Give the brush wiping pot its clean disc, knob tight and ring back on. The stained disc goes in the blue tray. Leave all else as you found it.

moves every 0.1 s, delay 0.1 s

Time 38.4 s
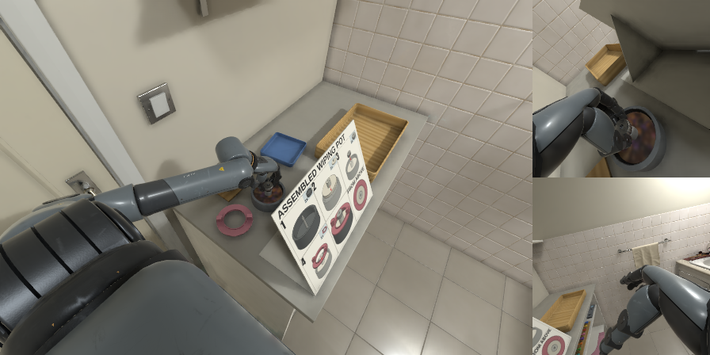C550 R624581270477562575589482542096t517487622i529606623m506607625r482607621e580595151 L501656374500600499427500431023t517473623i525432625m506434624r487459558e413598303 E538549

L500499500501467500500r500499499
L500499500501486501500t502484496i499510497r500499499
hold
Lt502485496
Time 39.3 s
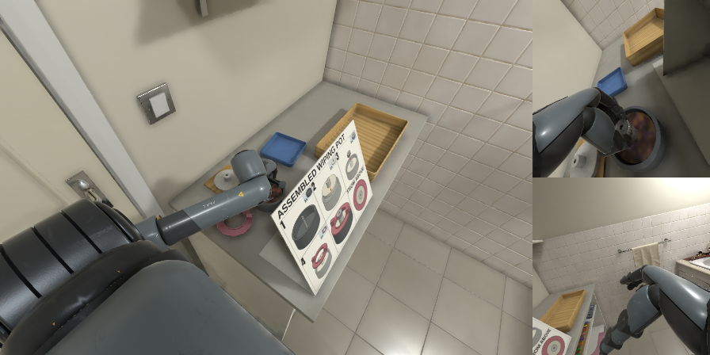C550 R624581270477562575589482542096t517487622i529606623m506607625r482607621e580595151 L501656374500600500468500405025t517474623i525431625m506433624r486457556e422611294 E538549

L500499500500519500500t500502500i500498500m500498500
L500500500500537500500t500503500i500496500m500496500
L499501500500547500500t500503500
L499501500500550500500i500498500
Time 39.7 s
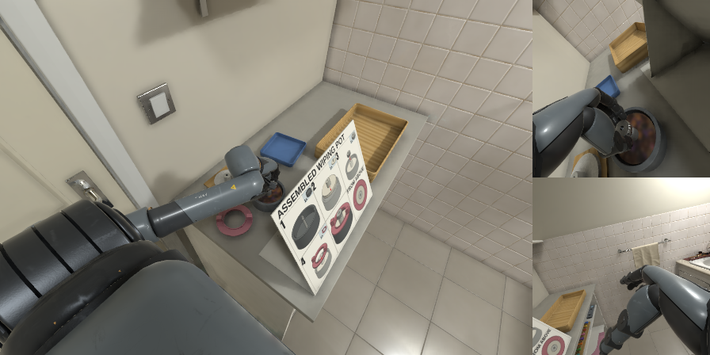C550 R624581270477561575589482542096t517487622i529606623m506607625r482607621e580595151 L501656375500600501443500418031t517477623i526429625m506431624r486457556e416605299 E538549

L499500501500549500500m500499500r500502505e491452539
L499499502500547500500t500501500m500499500r500501505
L500499501499547500500m500499501r500500506e516483529
L500499500499549500500r500501506
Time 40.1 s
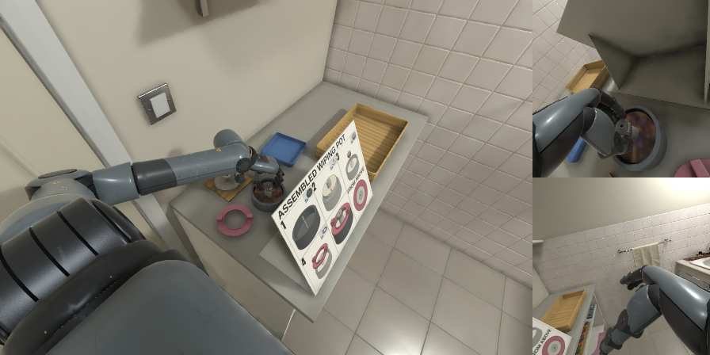C550 R624581270477561575589482542096t517487622i529606623m506607625r482607621e580595151 L501656375499600501403500477035t517479623i526427625m506428624r487459560e412586314 E538549

L501499499499550500500
L501499500499550500500r500501503
L501499500499549501500
L501499499500550501500r500500501
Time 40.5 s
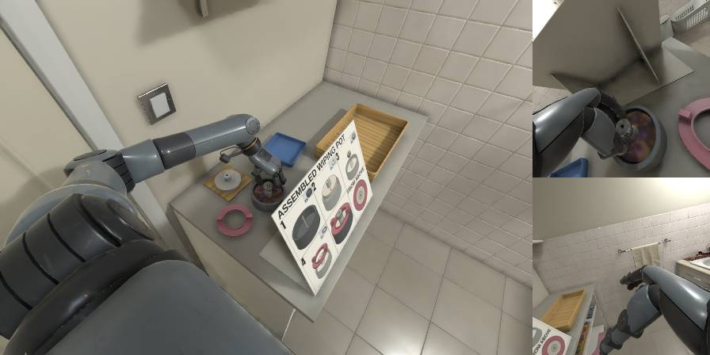C550 R624581270477562575589482542096t517487622i529606623m506607625r482607621e580595151 L501656375500600501412500547036t517479623i526427625m506427625r487460566e425586325 E538549

L501499498500550501500
L501500499500549501500
L500499499499535501500
L500499499499516502500
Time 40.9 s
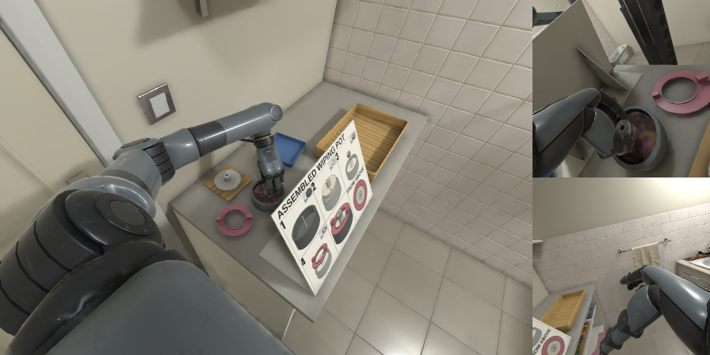C550 R624581270477562575589482542096t517487622i529606623m506607625r482607621e580595151 L501655375501600501466499594036t517479623i526427625m506427625r487460567e442586333 E538549

hold
hold
L500502500t500499500i500501500m500502500
L500503500t500495500i500505500m500506500
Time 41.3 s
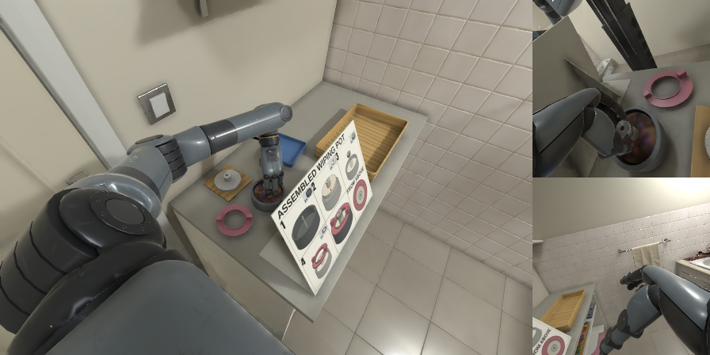C550 R624581270477562575589482542096t517487622i529606623m506607625r482607621e580595151 L501655375500600500479500598035t517479623i526427625m506427625r487460567e446586334 E538549

L500502500500498500500
L500500500500494500500t500496500i500505500m500504500
L500500500500477499500t500501500i500501500m500501500
L499500500500460499500t501488497i499506498m500507497r500500499
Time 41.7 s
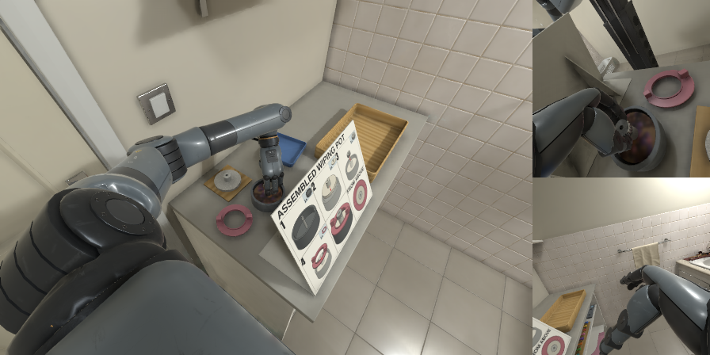C550 R624581270477561575589482542096t517487622i529606623m506607625r482607621e580595151 L501656374500600500475500597027t517475623i526431625m506432625r487460567e445586334 E538549

L498500500500452499500t502475492i499513496m500512495r500500497e457500483
L498499500500451499500t504470489i499515495m500514493
L499499500500451499500t504472491m500513495r500500497
L499499499500451499500t505474491i499515496m500514495r500500497
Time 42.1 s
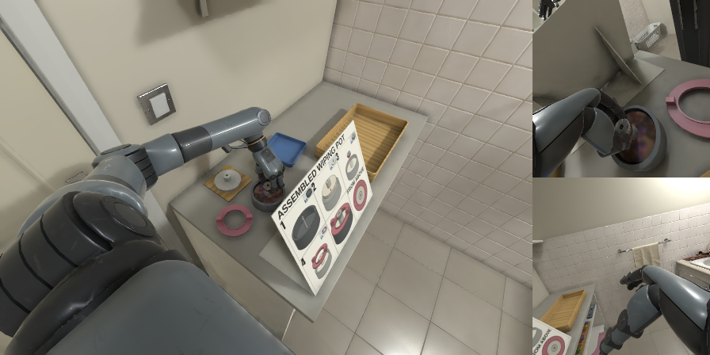C550 R624581270477562575589482542096t517487622i529606623m506607625r482607621e580595151 L501657375500600501422499562023t515473623i525432624m506435624r487460564e430587327 E538549

L499499499500451499500t504475492i499514496m500512496r500500497
L499499499500452499500t504480493i499512497m500510496r500500497
L499499498500453499500t503483495i499510498m500508497r500500497e477509472
L500499498500454499500t503487497i499508498m500506498e487525467
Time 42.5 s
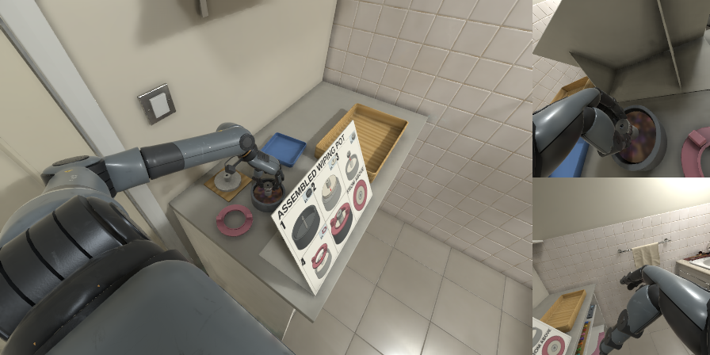C550 R624581270477561575589482542096t517487622i529606623m506607625r482607621e580596151 L501657375499600500401499486023t516472623i525432625m506435624r487460560e412587314 E538549

L500499498500452499500t503488497r500499498
L501499498501452499500t503489498i499508498m500506498r500499498
L501499499501450499500t502490498i499507498
L501499499501451499500m500505498r500499499
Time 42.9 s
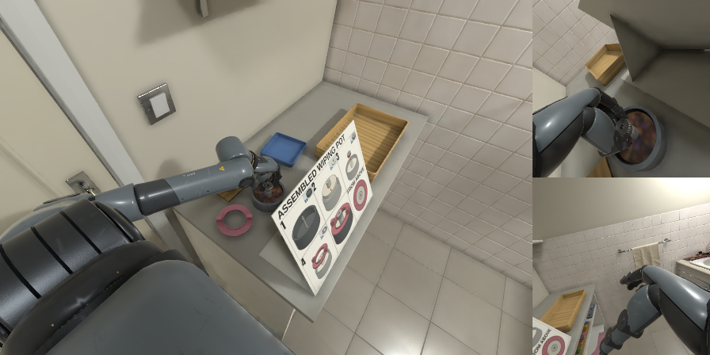C550 R624581270477562575589482542096t517487622i529606623m506607625r482607621e580595151 L501656374500600500427500432024t517473623i525432625m506435625r487459558e413598303 E538549

L501499499501466500500
L501499499501486500500
hold
Lt502488497r500499500
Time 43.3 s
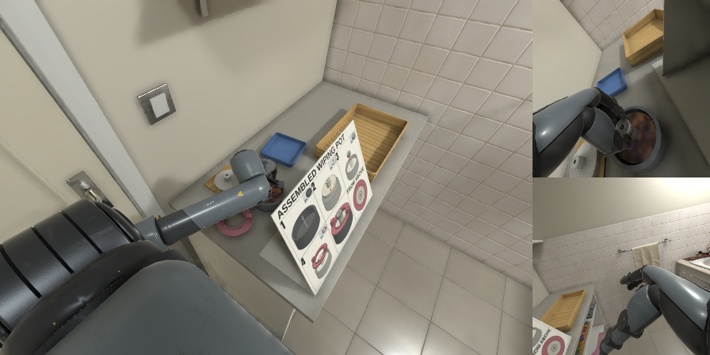C550 R624581270477562575589482542096t517487622i529606623m506607625r482607621e580595151 L501657374501600500468501405024t516474623i525432624m506435624r487458557e421611294 E538549

Lt502490498
L500498500t501496499i500503499m500502499
Lt500501500i500499500m500499500r500501500
L500498500500501500500t500501500i500499500m500499500
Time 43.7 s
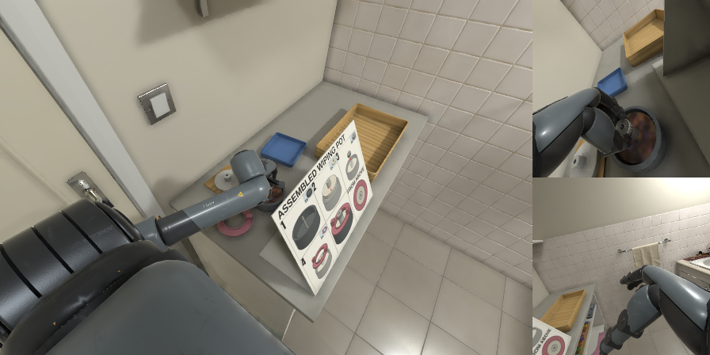C550 R624581270477562575589482542096t517487622i529606623m506607625r482607621e580595151 L501656374500600501467501406024t517474623i525432624m506434624r486457557e422611294 E538549

L500498500500504500500t500502500i500498500m500498500
L500499500500519501500t500502500i500498500m500498500
L500500500500537501500t500504500i500496500m500496500
L500500500500547500500i500498500m500495500r500500501
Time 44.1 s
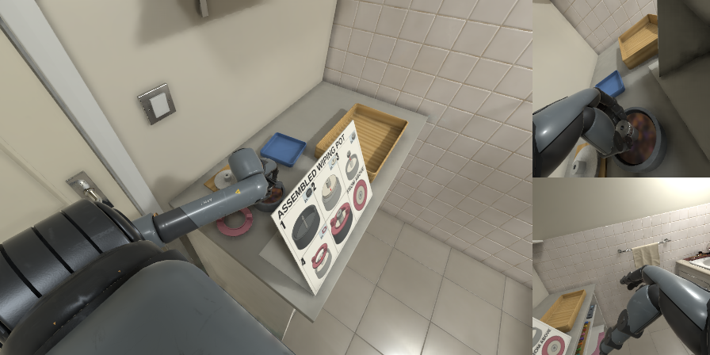C550 R624581270477561575589482542096t517487622i529606623m506607625r482607621e580595151 L501656374500600501456500410029t516477623i526430625m506432625r487458557e419608296 E538549

L499500500500549500500r500501505
L499500501500548500500r500502506e491453538
L499500501500547500500r500502506
L500499501499548500500r500500505e516484529
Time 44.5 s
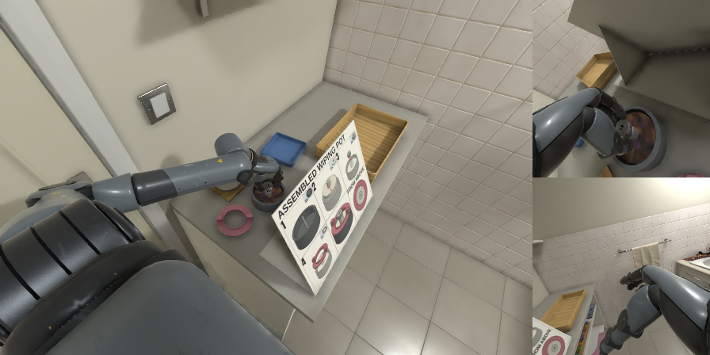C550 R624581270477561575589482542096t517487622i529606623m506607625r482607621e580595151 L501656374499600501408500460036t516480623i526427625m506427625r487459561e411589311 E538549

L500498501499549500500
L501498500499549500500
L501499500500550500500r500500501
L501500500500550501500
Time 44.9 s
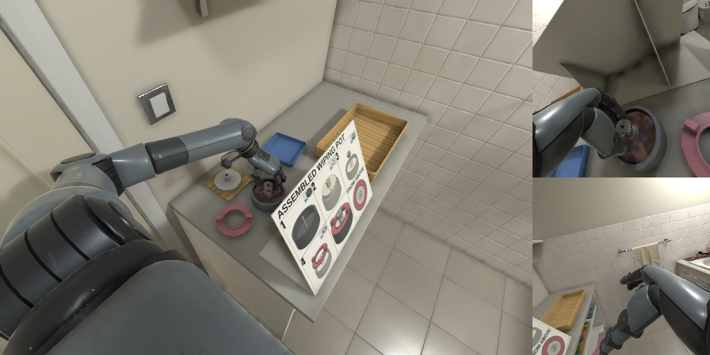C550 R624581270477562575589482542096t517487622i529606623m506607625r482607621e580595151 L501655375500600501408500538036t516480623i526427625m506427625r487460566e424586324 E538549

L501499500499550501500
L501499499499549501500
L501499499500549501500
L500499499500536501500
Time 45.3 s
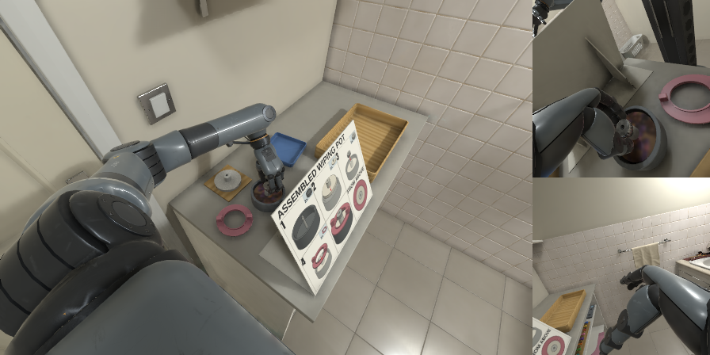C550 R624581270477562575589482542096t517487622i529606623m506607625r482607621e580595151 L501655374501600501457500590036t516480623i526427625m506427625r487460566e442586333 E538549

L500499500500516501500
hold
hold
hold
